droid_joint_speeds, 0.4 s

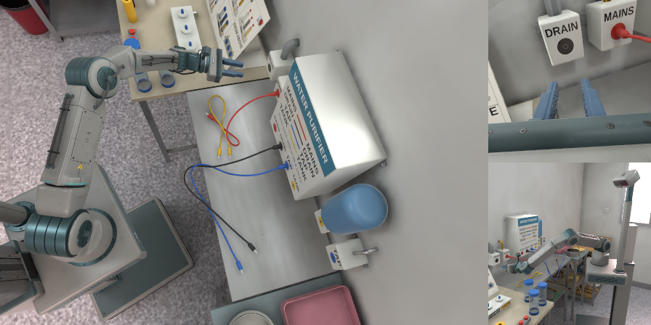R joints -52 68 -27 69 104 -50 138, 757 278 144, 85 -48 -22, -51 -85 -10, 31. Torso joints 536. Base. Camera 336 -258 1033, 26 23 -94, 84 -53 10

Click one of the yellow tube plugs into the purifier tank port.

[0.34, 0.01, 0.80, -0.46, 0.30, -0.91, -0.19, 0.72, 0.002, 0.000, 0.000, 0.000]
